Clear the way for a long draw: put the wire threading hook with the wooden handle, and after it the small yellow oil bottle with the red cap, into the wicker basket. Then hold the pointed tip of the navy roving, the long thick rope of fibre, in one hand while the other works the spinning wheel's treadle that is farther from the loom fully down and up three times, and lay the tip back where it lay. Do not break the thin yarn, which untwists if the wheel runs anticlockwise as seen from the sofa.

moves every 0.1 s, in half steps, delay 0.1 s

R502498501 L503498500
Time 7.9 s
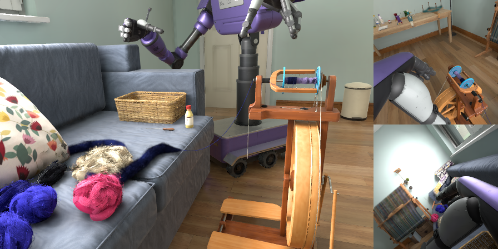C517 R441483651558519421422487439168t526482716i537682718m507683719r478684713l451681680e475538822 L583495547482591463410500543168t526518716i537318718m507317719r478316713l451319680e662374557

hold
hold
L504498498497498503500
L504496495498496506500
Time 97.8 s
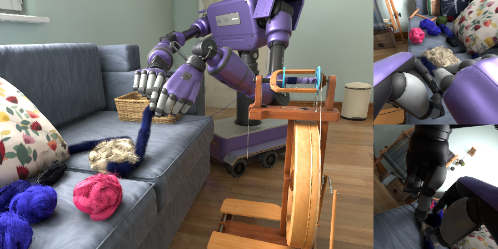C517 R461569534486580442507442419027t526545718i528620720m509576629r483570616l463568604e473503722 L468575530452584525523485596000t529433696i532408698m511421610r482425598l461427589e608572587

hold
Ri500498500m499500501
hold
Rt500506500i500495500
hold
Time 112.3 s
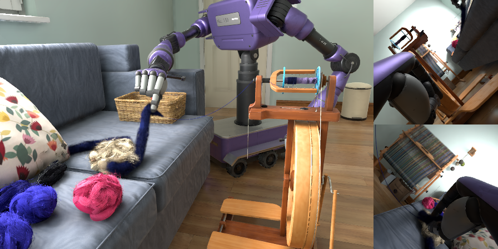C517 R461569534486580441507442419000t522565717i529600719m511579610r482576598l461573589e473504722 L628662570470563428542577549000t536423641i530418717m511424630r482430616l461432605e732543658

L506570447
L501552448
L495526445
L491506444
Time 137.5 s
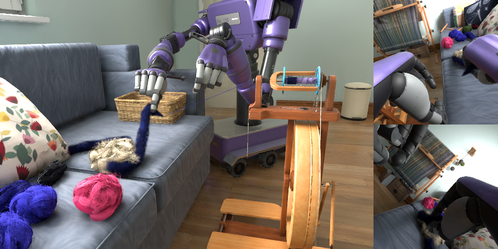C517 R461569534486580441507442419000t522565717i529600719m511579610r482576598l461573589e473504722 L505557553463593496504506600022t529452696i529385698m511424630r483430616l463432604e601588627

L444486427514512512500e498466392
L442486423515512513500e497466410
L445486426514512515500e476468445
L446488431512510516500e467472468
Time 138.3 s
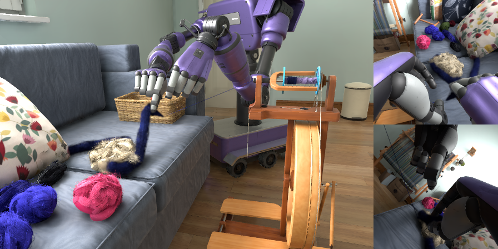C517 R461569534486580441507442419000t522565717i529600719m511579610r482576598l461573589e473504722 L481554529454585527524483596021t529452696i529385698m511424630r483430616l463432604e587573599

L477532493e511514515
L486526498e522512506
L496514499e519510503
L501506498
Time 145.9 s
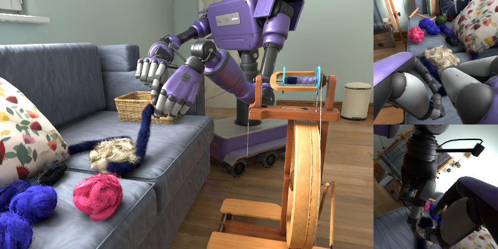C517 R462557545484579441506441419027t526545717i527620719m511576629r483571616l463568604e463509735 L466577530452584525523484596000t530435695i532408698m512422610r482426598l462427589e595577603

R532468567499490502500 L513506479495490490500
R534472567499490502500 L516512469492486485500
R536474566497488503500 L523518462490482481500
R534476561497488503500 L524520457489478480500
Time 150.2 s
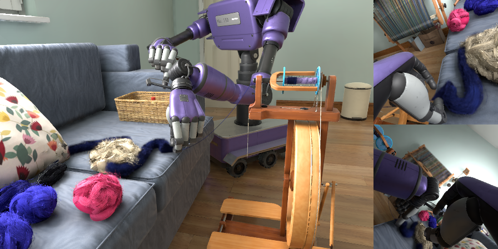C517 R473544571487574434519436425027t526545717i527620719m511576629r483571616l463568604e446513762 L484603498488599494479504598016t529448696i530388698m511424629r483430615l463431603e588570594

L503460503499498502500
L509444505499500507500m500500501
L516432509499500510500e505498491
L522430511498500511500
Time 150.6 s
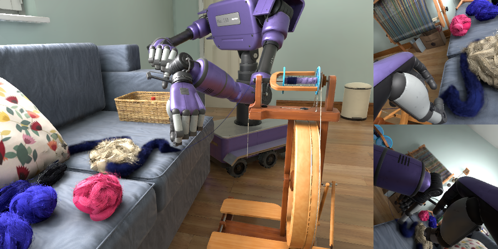C517 R473544571487574434519436425027t526545717i527620719m511576629r483571616l463568604e446513762 L484595499485599492478504597016t529448696i530388698m511424629r483430616l462432604e588570593

L522438511498500511500
L518454510499500510500
L513470506501500508500
L506486502
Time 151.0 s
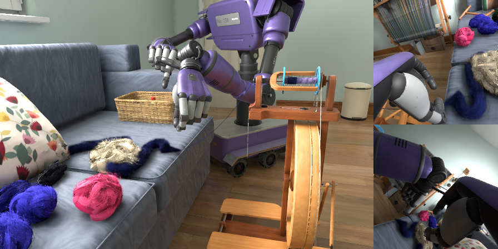C517 R473544571487574434519436425027t526545717i527620719m511576629r483571616l463568604e446513762 L488582501476597490478505597016t529448696i530388698m511424630r483430616l462432604e593572593

hold
hold
hold
hold
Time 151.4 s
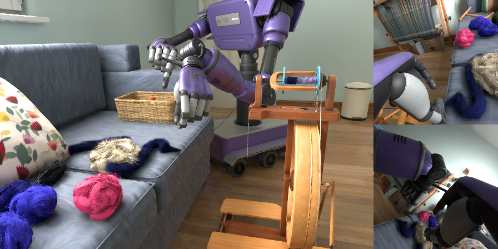C517 R473544571487574434519436425027t526545717i527620719m511576629r483571616l463568604e446513762 L488580501474596491478504597016t529448696i530388698m511424630r483430616l462432604e593572594

hold
hold
R505492512 L493498505497506497500t500495500i500505500
R509484526 L481500510493512496500
R513470546 L464500519490518494500i500505500
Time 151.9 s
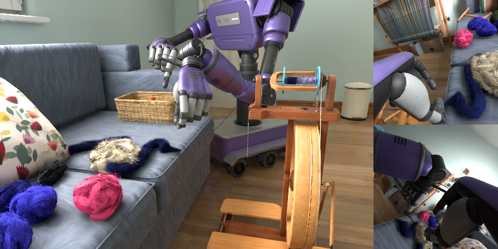C517 R473543572487574434519436425027t526545717i527620719m511576629r483571616l463568604e446513762 L487580501476596490481505598012t529445696i530390698m511424630r483430616l462432604e593572593

R518460561 L454502526487524491500t501498500i501505500
R519454570 L447502528484530491500i501505500
R520456571 L445502529482532493500t500498500i501505500e508496488
R522456572 L445504529482532493500t499497500i500505500e508494488
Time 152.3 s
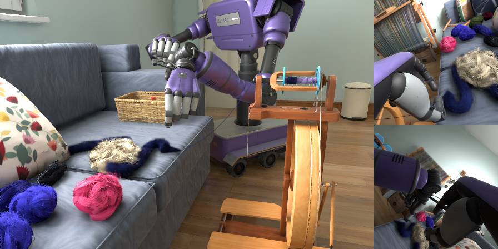C517 R476534586486573433519435426027t526545717i527620719m511576629r483571616l463568604e442514773 L477581506481597484500516599006t530442696i531396698m511424630r483430616l462432604e594572592

R522454575 L445504529484532494500t499497500i500505500
R522452575 L444500531484534494500t500496500i500506500
R522458567 L444502531484534494500t500496500i501506500m499500500
R518468550 L445506529486532495500t500496500i501506500
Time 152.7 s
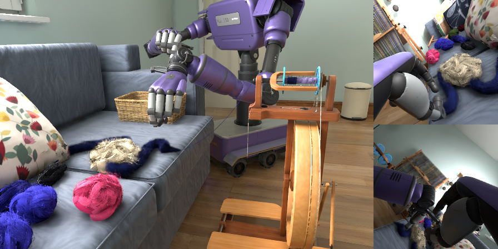C517 R480524602486573433518435426027t526545717i527620719m511576629r483571616l463568604e437511785 L465582511485596476525527593000t529438696i531401699m511424630r483430616l462432604e595570589

R512480532 L447508528487530497500t500496499i501506499
R507490514m499500501 L445512524491522498500t500496500
L446520519494514500500t500496500i501503499
R503500500 L449526516t500496500m499499501e468494509
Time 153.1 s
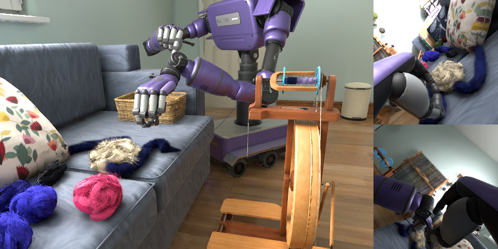C517 R481520607487573433519436426027t526545717i527620719m511576630r483571616l463568604e435508790 L453585516486595471543533584000t529433696i532407698m510425629r483430616l462432604e594568587

L454528510t500495500
Ri500499500 L465528501t500499499i500503499m500499500r500500499l501500500
L475530492t500499499m500500495r500499496l501499497
L487524481t501498499i501503499m500501494r500500495l501499496
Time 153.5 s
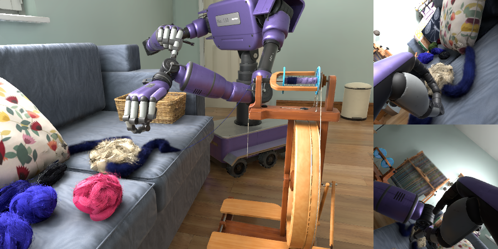C517 R481521607487574434519436425027t526545717i527620719m510576630r483571616l463568604e434506790 L444591517486594470545533583000t529431696i533408698m510424629r483430615l463432604e587567589

Rm499501500 L495518475m500500494r500500495l501499496
Ri500499500 L501508466t500498499m500500495r500499495l500499496
L502502462t500498499i500502499m500499496
Ri501500500 L500498460r499499497l500500498
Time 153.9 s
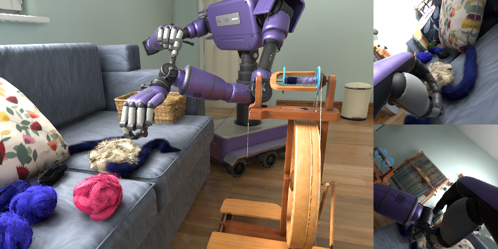C517 R481521607487574434519436425027t526545717i527619719m510576629r483571616l463568604e434506790 L442595512485594470545533583000t530431696i534408698m510424622r483429609l463430598e587566588

Rm499500501 L502498462
L502496462m501500499l501500499
Rm499500500 L502496464r500499499
Rm499500500 L502496473
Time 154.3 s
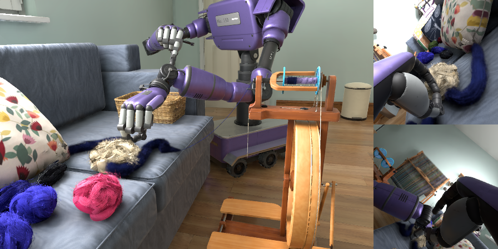C517 R481521607487574434519436425027t526545717i529620719m509576630r483571616l463568604e434506790 L442595503485594471545533583000t529431696i534408698m511423619r482429606l462430596e586564585

Ri500499500m498500500 L502498483
Ri501500500m499500500 L502498491t500496498i500505498
Ri501500500 Lt501493497i501507496m500500497r500499497l500499498
Ri501500500 Li501507496m500500495r500499495l500499496
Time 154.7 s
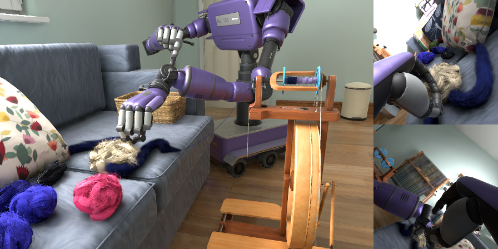C517 R481521607487574434519436425027t526545717i530619719m508576630r483571616l463568604e434506790 L442595499484594471545533583000t529430696i533409698m511423619r483428606l463430596e585563584

Ri499500500m499500500 Lm500500495l501499496
Ri499500500 Lt501493497i500507497m500499495r499499496l501499496
Lr499498497l500498497
Rm499500500 Lm500498497
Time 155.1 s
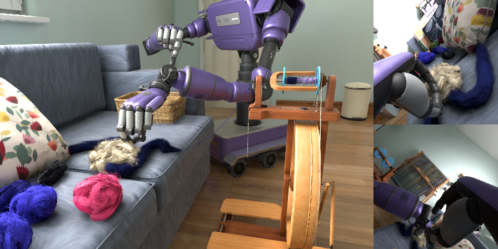C517 R481521607487574434519436425027t526545717i531619720m507576630r483571616l463568604e434506790 L442595499484594470544534583000t529430695i533410698m511422612r482427600l462428591e586563584

Ri500499500 Lr500498498
Ri501500500m499500500
Rm499500500 L497496497
Rm499500500 L490496494
Rm499500500 L482498490
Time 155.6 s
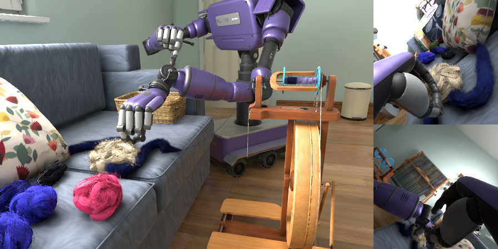C517 R481521607487574434519436425027t526545717i532619720m507576630r483571616l463568604e434506790 L441595499484594470544534583000t529430695i533410698m511421610r483425598l461427589e585563584

Rm498500500 L476496485
L480496477
Ri500501500 L487496473e472476489
Ri500500499 L494496471
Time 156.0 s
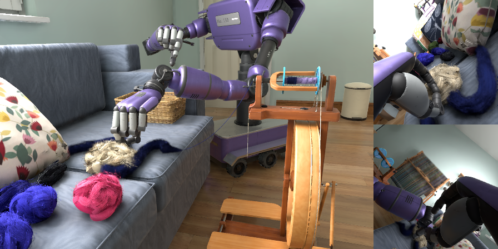C517 R481521607487574434519436425027t526545717i533619720m505576630r483571616l463568604e434506790 L436596495485594471545533583000t529430695i533410698m511421610r483425598l461427589e580559584

Ri500500499m498500500 L498496466
Ri500500501 L499496465
Ri500500501 L499496465
L501498466
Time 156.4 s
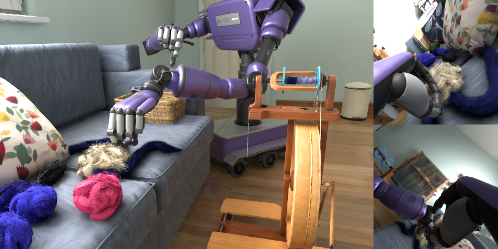C517 R481521607487574434519436425027t526545717i535620720m504576629r483571616l463568604e434506790 L435595487485594471545533583000t529430695i533410698m511421610r483425598l461427589e578556580

Rm499501501 L499496467
L501496474
L502496483
hold
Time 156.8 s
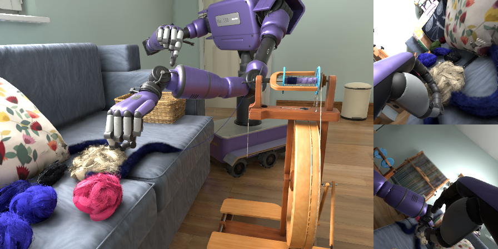C517 R481521607487574434519436425027t526545717i535620720m504576629r483571616l463568604e434506790 L435596481485594471545533583000t529430695i533410698m511421610r483425598l461427589e576553578

hold
hold
L501498498
L500498500
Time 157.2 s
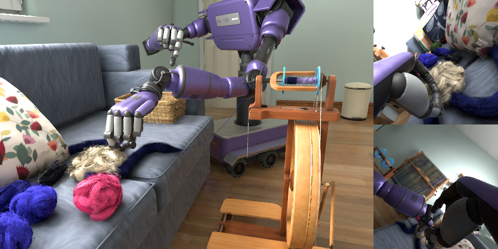C517 R481521607487574434519436425027t526545717i535620720m504576629r483571616l463568604e434506790 L435595481484594470544534583000t529430695i533410698m511421610r483425598l461427589e576553578

L502492504
L503484508
L507474514
L511464520t501494498i500506497
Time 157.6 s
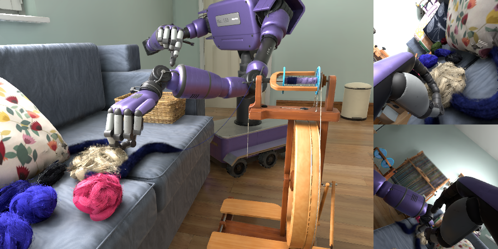C517 R481521607487574434519436425027t526545717i535620720m504576629r483571616l463568604e434506790 L435593482483594470544534583000t529430695i533410698m511421610r483425598l461427589e577553578

L522456527497498500500t500503501i499496500m500500503r500501503l501501503
L533448529496498502500t498517505i496479505m500503512r500504511l502503508
L547444531493496502500t496524506i495470506m500505514r500502511l501503508e527514500
L559442530493494502500t499519503i496478504m500501513r500501506l501503510e534516498
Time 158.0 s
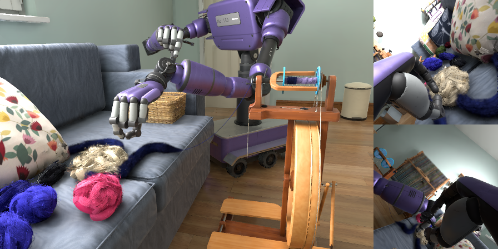C517 R481521607487574434519436425027t526545717i535620720m504576629r483571616l463568604e434506790 L440583487482592466542538582006t528441699i530395701m511424618r483428606l462429595e582557579

L568438535492494501500t500514501i498488501m500499508r500500504e536518502
L573438535492492501500m500499505r500500504l501502504e536518502
L572436533492492501500t500505501i500498500r500500504l501500502
L569440531492492501500r500501503
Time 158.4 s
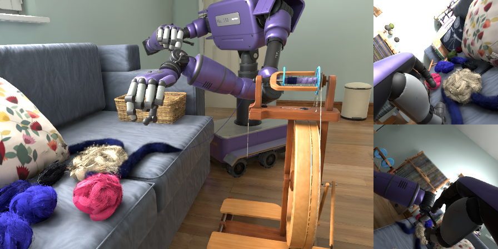C517 R481521607487574434519436425027t526545717i535620720m504576629r483571616l463568604e434506790 L455569494479588457536547580033t527459701i527377704m511424629r483428612l463432603e595563579

L567442529493492499500t500500499r500501502
L566442531493492499500t500499500r500501502
L560446529493492499500e514502499
L551454523493492499500
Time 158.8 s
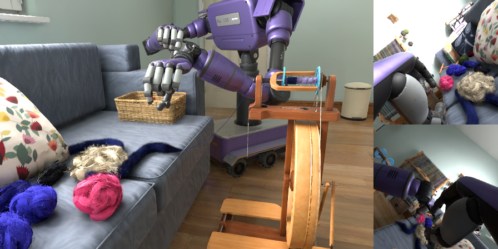C517 R481521607487574434519436425027t526545717i535620720m504576629r483571616l463568604e434506790 L467558500478584451532554578033t527459701i527377704m511424630r483429615l463432604e606567580

L537466516
L523482510500496497500
L510490504
hold
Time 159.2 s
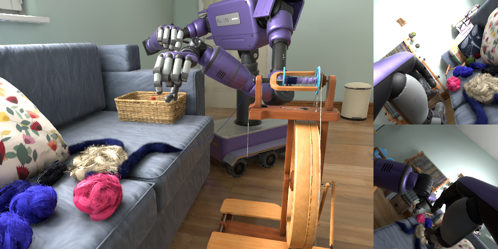C517 R481521607487574434519436425027t526545717i535620720m504576629r483571616l463568604e434506790 L476550503479582446528558577033t527459702i527377704m511424630r483430616l463432604e610568580

hold
hold
L502498501
hold
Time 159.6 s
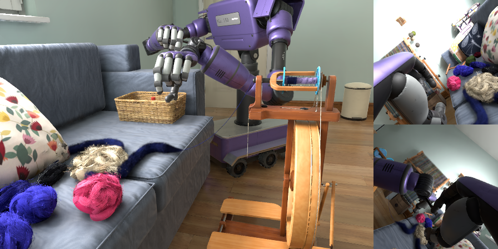C517 R481521607487574434519436425027t526545717i535620720m504576629r483571616l463568604e434506790 L476550503480582447528557577033t527459702i527377704m511424630r483430616l463432604e609567580

hold
hold
hold
hold
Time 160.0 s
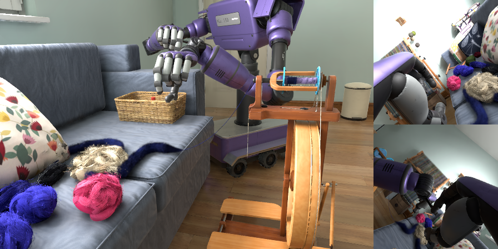C517 R481521607487574434519436425027t526545717i535620720m504576629r483571616l463568604e434506790 L476550504480582447528557577033t527459702i527377704m511424630r483430616l463432604e609567580

hold
hold
hold
hold
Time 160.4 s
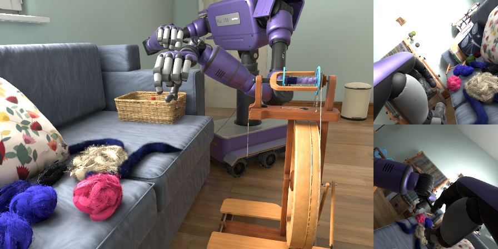C517 R481521607487574434519436425027t526545717i535620720m504576629r483571616l463568604e434506790 L476550504480582447528557577033t527459702i527377704m511424630r483430616l463432604e609567580

done
